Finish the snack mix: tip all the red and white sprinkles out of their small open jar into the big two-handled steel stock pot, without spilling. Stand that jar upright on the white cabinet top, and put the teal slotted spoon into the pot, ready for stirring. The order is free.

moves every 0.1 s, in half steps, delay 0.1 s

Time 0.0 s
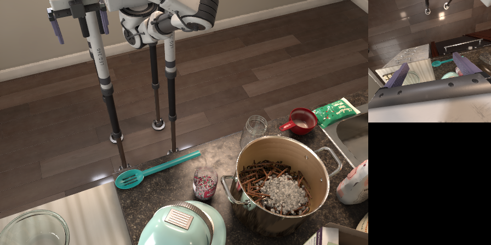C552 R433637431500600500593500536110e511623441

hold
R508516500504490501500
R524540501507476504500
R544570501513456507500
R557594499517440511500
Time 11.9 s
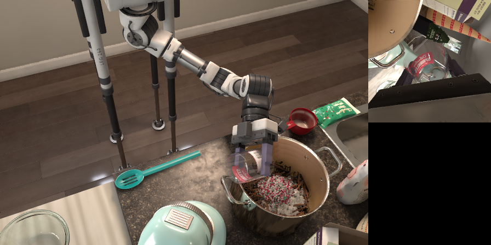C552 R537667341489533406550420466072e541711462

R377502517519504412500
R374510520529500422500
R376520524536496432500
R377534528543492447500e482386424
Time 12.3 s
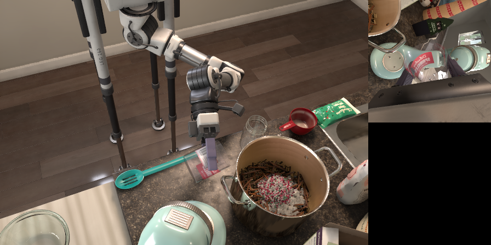C552 R513668345510544411495411456072e543699458

R380546531546490459500
R381554527543494464500e454372421
R386560520536500466500e447364434
R391566511528508466500e441380443
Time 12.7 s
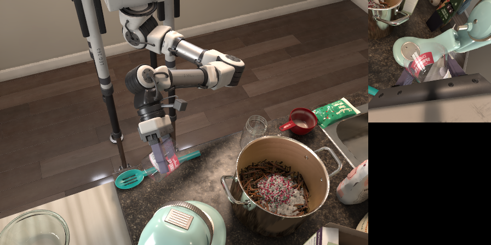C552 R488677351532560427471433432072e537676442

R391574502521518464500e430428434
R394582494515524462500
R395582487511528457500
R398582484507532453500
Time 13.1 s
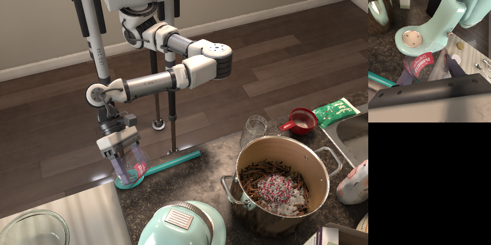C552 R466692352542561433449455427072e524659430

R398582481504534450500e396472435
R401584481501532450500e388476437
R405584483501530453500e382500440
R414590488502524458500e386516447
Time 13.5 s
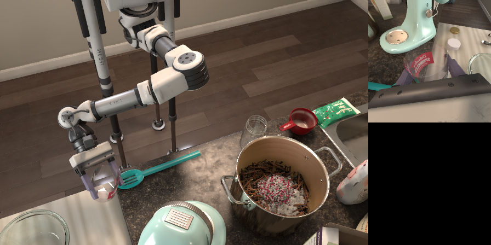C552 R446709349546547424423479440072e503656416

R429588492501520465500e389514459
R455576498500512477500
R482564502
R499546504
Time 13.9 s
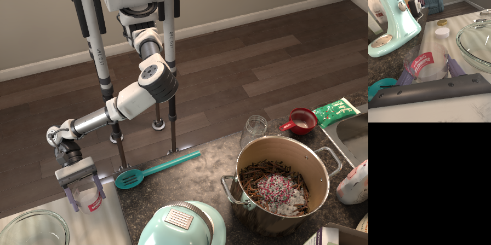C552 R431726347545535418413500452072e482659408

R501526501501500501523
hold
hold
hold
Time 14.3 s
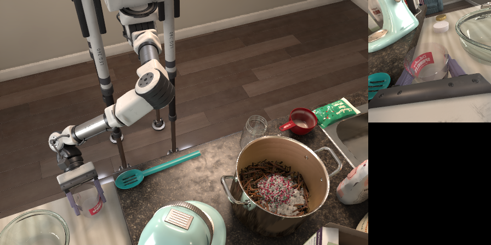C552 R431732348545536418412500452078e481664407

hold
R500500500
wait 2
R494480511
R487456521
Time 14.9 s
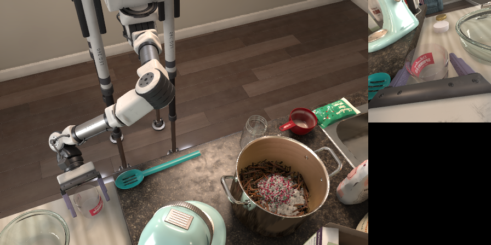C552 R431732348545536418412500452095e481664407

R481426534506502503500
R483414540517506508500
R507426524537518517500
R535450504555532523497e639468564
